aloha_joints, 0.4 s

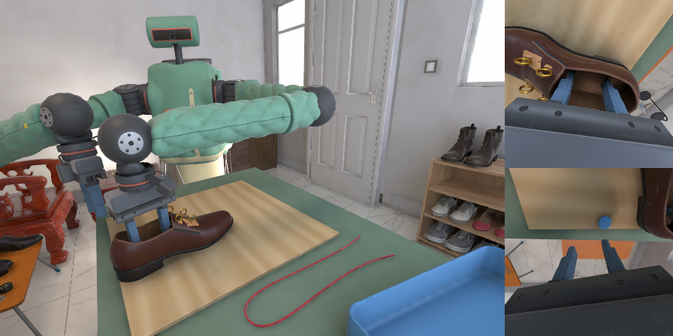R joints 75 34 -69 104 78 -100 -69, 777 -77 94, 6 6 -100, 70 70 9, 43. L joints 88 29 -90 88 -92 91 101, 855 66 55, -2 3 -100, 67 -74 -3, 48. Torso joints 548. Base. Camera 1297 260 344, -95 3 -32, 5 100 -5
[1.535, 0.504, -1.565, 1.539, -1.605, 1.585, 1.767, 0.44, 1.306, 0.599, -1.204, 1.819, 1.361, -1.743, -1.207, 0.39, 0.548, 0.000, 0.000, 0.000]

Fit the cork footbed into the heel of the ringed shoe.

[1.528, 0.510, -1.561, 1.544, -1.611, 1.566, 1.765, 0.40, 1.306, 0.599, -1.204, 1.819, 1.361, -1.743, -1.207, 0.39, 0.548, 0.000, 0.000, 0.000]
